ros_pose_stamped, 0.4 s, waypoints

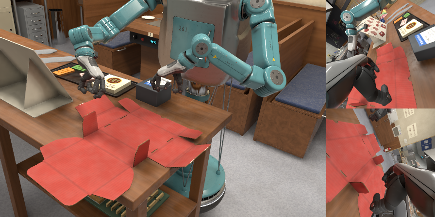R 619 -116 141, 42 1 -91, 9 99 5, 28, tips 16 17 107, 16 77 108, 6 43 74. L 412 71 141, 0 0 -100, -50 86 0, 28, tips 16 -17 107, 16 -77 108, 6 -44 75. Base. Camera 1260 602 630, -74 -47 -48, -57 82 6
right_pose: {position: {x: 0.6192, y: -0.1161, z: 0.1405}, orientation: {x: 0.051, y: 0.975, z: 0.014, w: 0.215}}
right_gripper: {position: 0.0285}
right_thumb: {thumb_x: 0.0163, thumb_y: 0.0167, thumb_z: 0.1067}
right_index: {index_x: 0.0162, index_y: 0.0769, index_z: 0.1076}
right_middle: {middle_x: 0.0060, middle_y: 0.0434, middle_z: 0.0744}
left_pose: {position: {x: 0.4124, y: 0.0707, z: 0.1414}, orientation: {x: -0.261, y: 0.965, z: -0.001, w: 0.001}}
left_gripper: {position: 0.0283}
left_thumb: {thumb_x: 0.0164, thumb_y: -0.0168, thumb_z: 0.1069}
left_index: {index_x: 0.0160, index_y: -0.0766, index_z: 0.1081}
left_middle: {middle_x: 0.0060, middle_y: -0.0435, middle_z: 0.0747}
base: {forward: 0.0000, left: 0.0000, turn_left: 0.000}

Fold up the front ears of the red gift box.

right_pose: {position: {x: 0.5393, y: -0.1296, z: 0.1238}, orientation: {x: 0.126, y: 0.980, z: 0.032, w: 0.151}}
right_thumb: {thumb_x: 0.0162, thumb_y: 0.0165, thumb_z: 0.1066}
right_index: {index_x: 0.0154, index_y: 0.0765, index_z: 0.1079}
right_middle: {middle_x: 0.0060, middle_y: 0.0434, middle_z: 0.0737}
left_pose: {position: {x: 0.4167, y: 0.1028, z: 0.1319}, orientation: {x: -0.261, y: 0.965, z: -0.001, w: 0.001}}
left_thumb: {thumb_x: 0.0166, thumb_y: -0.0177, thumb_z: 0.1063}
left_index: {index_x: 0.0158, index_y: -0.0769, index_z: 0.1081}
left_middle: {middle_x: 0.0062, middle_y: -0.0440, middle_z: 0.0747}
base: {forward: 0.0001, left: -0.0006, turn_left: 0.000}
